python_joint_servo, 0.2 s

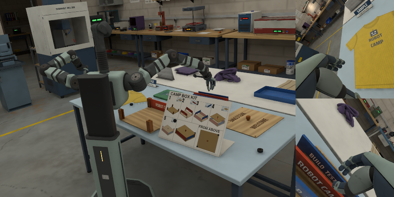R joints 124 34 -42 64 -29 -14 2, 527 -625 933, 0 0 -100, 89 -46 0, 24, tips 13 21 104, 20 58 106, 5 58 105, -8 34 55. L joints 166 76 44 123 81 -2 -44, 423 365 1061, -1 0 -100, -100 -5 1, 81, tips 13 10 103, 18 -89 104, 3 -89 105, -11 -90 102. Torso joints 706. Base. Camera -1458 -788 1613, 89 30 -34, 29 -95 -10
right.servo_j([2.164, 0.590, -0.732, 1.116, -0.506, -0.242, 0.037])
right.gripper.move(0.024)
right.move_thumb(0.013, 0.021, 0.104)
right.move_index(0.020, 0.058, 0.106)
right.move_middle(0.005, 0.058, 0.105)
right.move_ring(-0.008, 0.034, 0.055)
left.servo_j([2.899, 1.331, 0.771, 2.145, 1.407, -0.038, -0.776])
left.gripper.move(0.081)
left.move_thumb(0.013, 0.010, 0.103)
left.move_index(0.018, -0.089, 0.104)
left.move_middle(0.003, -0.089, 0.105)
left.move_ring(-0.011, -0.090, 0.102)
torso.move(0.706)
base.move(0.000, 0.000, 0.000)

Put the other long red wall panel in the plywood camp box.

right.servo_j([2.140, 0.598, -0.718, 1.110, -0.501, -0.225, 0.035])
right.gripper.move(0.025)
right.move_ring(-0.008, 0.034, 0.056)
